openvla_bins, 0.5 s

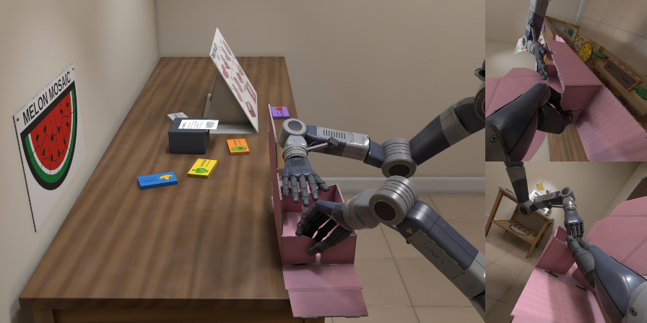R 161 118 1342, 10 99 -12, -6 -11 -99, 27, tips 55 104 75, 27 144 96, 4 149 108, -17 145 97, -39 126 81. L 142 178 1130, -62 73 31, 4 42 -91, 0, tips 17 -42 122, 20 -55 124, 4 -55 125, -13 -56 122, -28 -53 110. Base. Camera 1464, -1 -91 -42

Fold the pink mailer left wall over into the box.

128 131 125 128 128 128 79 129 128 127 128 128 128 128 128 128 128 128 128 127 127 128 128 128 128 128 128 128 0 127 128 129 128 128 129 128 128 128 128 128 128 128 128 128 128 128 128
